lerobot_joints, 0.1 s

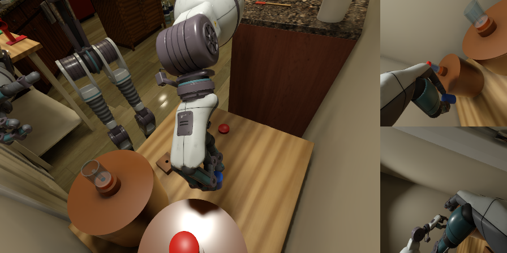R joints -30 13 18 138 88 -22 41, 411 -247 374, 56 80 21, 83 -54 -14, 119, tips 21 -14 152, 30 130 154, 6 130 155. L joints 73 26 -77 87 47 -52 -7, 795 -42 253, 39 19 -90, -44 90 0, 11, tips 21 -35 153, 23 -77 155, 9 -55 78. Torso joints 568. Base. Camera 916 -162 628, -52 36 -77, 67 74 -11
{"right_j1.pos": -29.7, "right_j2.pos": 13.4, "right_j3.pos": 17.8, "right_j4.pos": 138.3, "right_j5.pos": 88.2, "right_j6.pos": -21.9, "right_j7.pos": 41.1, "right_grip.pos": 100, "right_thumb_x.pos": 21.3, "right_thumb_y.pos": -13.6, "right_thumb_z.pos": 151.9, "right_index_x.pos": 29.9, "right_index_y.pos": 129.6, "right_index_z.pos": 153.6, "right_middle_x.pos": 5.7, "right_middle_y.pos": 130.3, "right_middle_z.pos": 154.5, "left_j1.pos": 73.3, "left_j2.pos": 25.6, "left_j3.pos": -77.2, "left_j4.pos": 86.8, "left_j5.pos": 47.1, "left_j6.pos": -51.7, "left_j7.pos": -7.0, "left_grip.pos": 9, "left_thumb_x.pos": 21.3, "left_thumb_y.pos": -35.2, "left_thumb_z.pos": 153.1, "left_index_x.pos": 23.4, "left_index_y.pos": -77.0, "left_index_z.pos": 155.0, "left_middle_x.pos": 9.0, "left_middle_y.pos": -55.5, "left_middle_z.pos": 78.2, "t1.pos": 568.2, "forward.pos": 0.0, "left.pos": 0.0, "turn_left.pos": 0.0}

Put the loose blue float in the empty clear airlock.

{"right_j1.pos": -29.7, "right_j2.pos": 13.4, "right_j3.pos": 17.8, "right_j4.pos": 138.4, "right_j5.pos": 88.0, "right_j6.pos": -21.9, "right_j7.pos": 41.2, "right_grip.pos": 100, "right_thumb_x.pos": 21.2, "right_thumb_y.pos": -13.5, "right_thumb_z.pos": 151.9, "right_index_x.pos": 30.0, "right_index_y.pos": 129.5, "right_index_z.pos": 153.6, "right_middle_x.pos": 5.7, "right_middle_y.pos": 130.2, "right_middle_z.pos": 154.5, "left_j1.pos": 74.4, "left_j2.pos": 25.1, "left_j3.pos": -77.0, "left_j4.pos": 91.1, "left_j5.pos": 49.7, "left_j6.pos": -53.7, "left_j7.pos": -8.5, "left_grip.pos": 0, "left_thumb_x.pos": 22.5, "left_thumb_y.pos": -47.0, "left_thumb_z.pos": 150.9, "left_index_x.pos": 24.9, "left_index_y.pos": -65.4, "left_index_z.pos": 151.9, "left_middle_x.pos": 9.0, "left_middle_y.pos": -55.5, "left_middle_z.pos": 78.1, "t1.pos": 568.2, "forward.pos": -0.1, "left.pos": 0.0, "turn_left.pos": 0.0}
